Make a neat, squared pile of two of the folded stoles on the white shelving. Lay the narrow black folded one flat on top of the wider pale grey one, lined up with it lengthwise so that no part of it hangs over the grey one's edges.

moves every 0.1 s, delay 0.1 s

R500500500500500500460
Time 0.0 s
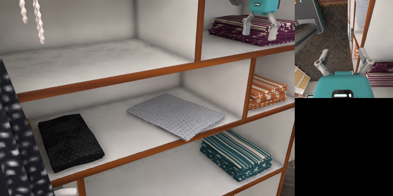C524 R570531421499600500454500589070e581482398

R494500497503500500460
R485499493507501499460
R474498488511501499460
R465497484515501500460
R461495482517501502460
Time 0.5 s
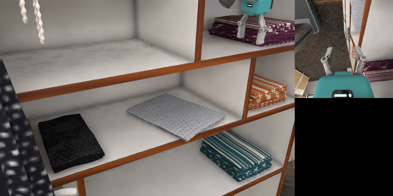C524 R559530416500599515455487588043e572482387

R459493481518500503460
R457490481518499504467
R456489481518498506500
R456487480517498508500
R455486479516497509500
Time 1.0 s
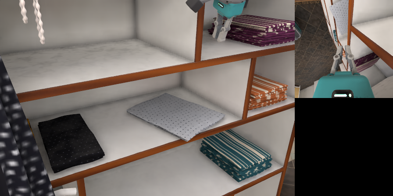C524 R536525406492588546457455578000e557482365

R454485480515496509500
R455484480514495510500
R455483479513495510500
R455483479511494510500
R454483479510494511500
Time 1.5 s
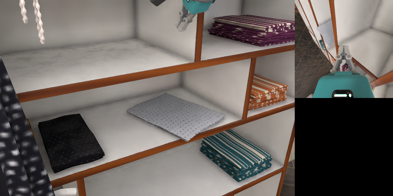C524 R512517395473571565461430560000e544482347

R454483479509494511500
R454484479508493510500
R454485479507492510500
R459487481505493508500
R466490484504495506500
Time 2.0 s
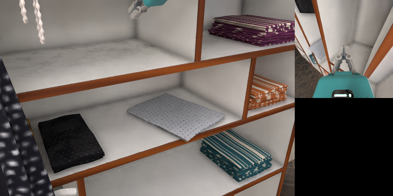C524 R487509384454555570468416545000e531482337

R477494489502496504500
R488498494
R496499498
hold
hold
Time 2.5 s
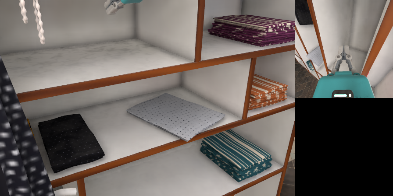C524 R481507380450552569470415542000e527482335

hold
R500501501
R500504500e500504500
R500508500e501509500
R500512500e501513500
R500515500e500516500
R500519500e500519500
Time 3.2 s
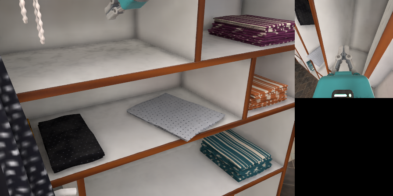C524 R481511381450552569470415542000e527487335

R500522500e500521500
R500525500e500522501
R500528500e499522501
R500527500e499522501
R501525500e500522501
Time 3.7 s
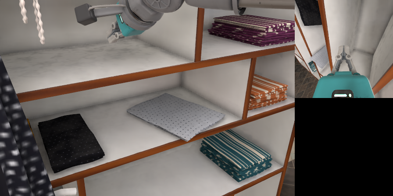C524 R480524381450553568469415543000e526499335

R501525500e500522500
R500525500e500522500
R500526500e499522501
R500526500502500501500e499522500
R500525500e499522500
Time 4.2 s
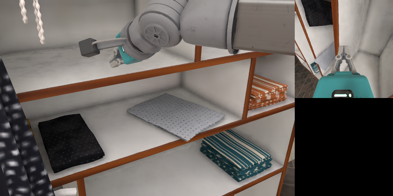C524 R481537381450553568469415543000e527512335

R500526500e499522500
R500526500e500522501
R500526500e500522501
R500525500e500522500
R500525500e500522500
